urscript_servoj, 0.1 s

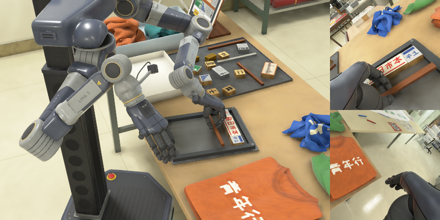R joints 107 70 -54 128 66 -103 38, 302 -440 266, 0 0 -100, 82 -57 0, 96, tips 15 -12 123, 21 106 124, 4 106 125, -13 107 122, -28 104 102. L joints 5 63 -100 93 26 -92 116, 439 -41 29, 4 -10 -99, -94 -34 0, 7, tips 17 -35 125, 24 -57 126, 7 -58 125, -10 -43 56, -22 -42 51. Torso joints 555. Base. Camera 498 -1331 1063, -15 79 -60, 99 16 -4
servoj([1.8646, 1.2167, -0.9394, 2.2344, 1.1587, -1.8046, 0.6588]) # right
rq_move(0) # right
set_thumb([0.015, -0.012, 0.123]) # right
set_index([0.021, 0.106, 0.124]) # right
set_middle([0.004, 0.106, 0.125]) # right
set_ring([-0.013, 0.107, 0.122]) # right
set_little([-0.028, 0.104, 0.102]) # right
servoj([0.0905, 1.1075, -1.7470, 1.6255, 0.4607, -1.6119, 2.0279]) # left
rq_move(235) # left
set_thumb([0.017, -0.035, 0.125]) # left
set_index([0.024, -0.057, 0.126]) # left
set_middle([0.007, -0.058, 0.125]) # left
set_ring([-0.010, -0.043, 0.056]) # left
set_little([-0.022, -0.042, 0.051]) # left
set_torso([0.555])
set_base([0.000, 0.000, 0.0000])

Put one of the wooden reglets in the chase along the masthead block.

servoj([0.0643, 1.1082, -1.7392, 1.5941, 0.4781, -1.6256, 2.0089]) # left
rq_move(255) # left
set_thumb([0.018, -0.047, 0.121]) # left
set_index([0.023, -0.051, 0.124]) # left
set_middle([0.006, -0.053, 0.123]) # left
set_ring([-0.010, -0.042, 0.056]) # left
set_base([0.000, 0.000, 0.0001])
